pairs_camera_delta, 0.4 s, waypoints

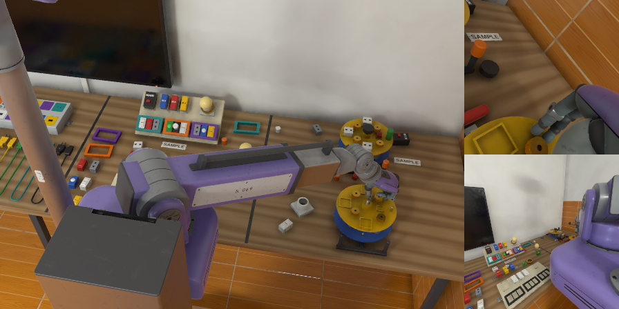R 446 126 1560, -1 70 71, 98 -13 14, 30, tips 15 25 122, 24 70 123, 6 70 123, -8 31 78, -18 32 70. Base. Camera 1312, 0 -69 -72

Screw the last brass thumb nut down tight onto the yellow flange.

position x=+2 y=+1 z=-2 rotation rx=+0.8 ry=-33.2 rz=-34.7 grip=+1 thumb thumb_x=+0 thumb_y=-1 thumb_z=+0 index index_x=+0 index_y=+0 index_z=+0 middle middle_x=+0 middle_y=+1 middle_z=+0 ring ring_x=+0 ring_y=+0 ring_z=+0 little little_x=+0 little_y=+1 little_z=+0 | base forward=+0 left=+0 turn_left=+0.0
